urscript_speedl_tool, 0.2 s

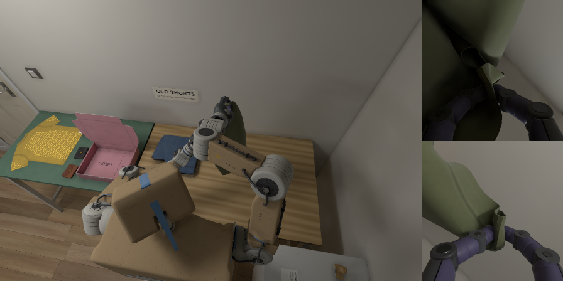R 39 654 654, 26 42 87, -30 -82 49, 1, tips 0 -4 145, 0 14 147. L -33 781 658, 66 -72 21, -40 -10 91, 0, tips 0 5 147, 0 -11 147. Base. Camera 2144, -4 80 60, 100 5 0

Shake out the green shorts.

speedl(in_tool([-0.024, -0.034, 0.014, -0.03, 0.06, -0.03]), a=5) # right
rq_move(255) # right
set_thumb([0.000, 0.000, 0.000]) # right
set_index([0.000, 0.000, 0.000]) # right
speedl(in_tool([-0.057, 0.014, -0.006, 0.07, 0.41, 0.38]), a=5) # left
rq_move(255) # left
set_thumb([0.000, 0.000, 0.000]) # left
set_index([0.000, 0.000, 0.000]) # left
set_base([0.000, 0.000, 0.00])
